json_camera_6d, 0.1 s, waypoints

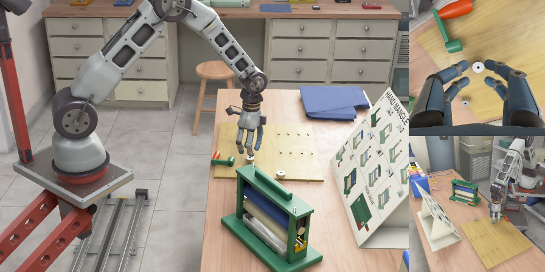R 152 42 1779, 0 88 47, 46 -42 78, 27, tips 19 -22 146, 18 21 146, -18 23 146, -18 -23 147. Base. Camera 947, -1 -88 -47
{"arm": {"position": [0.152, 0.042, 1.779], "rotation": [-0.887, -0.220, 0.407, 0.463, -0.416, 0.783], "gripper": 0.027, "thumb": [0.019, -0.022, 0.146], "index": [0.018, 0.021, 0.146], "middle": [-0.018, 0.023, 0.146], "ring": [-0.018, -0.023, 0.147]}, "base": [0.000, 0.000, 0.000]}

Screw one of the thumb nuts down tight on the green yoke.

{"arm": {"position": [0.157, 0.060, 1.788], "rotation": [-0.884, -0.224, 0.410, 0.467, -0.416, 0.780], "gripper": 0.002, "thumb": [0.019, -0.008, 0.141], "index": [0.018, 0.000, 0.138], "middle": [-0.018, 0.002, 0.138], "ring": [-0.018, -0.002, 0.139]}, "base": [0.000, 0.000, 0.000]}
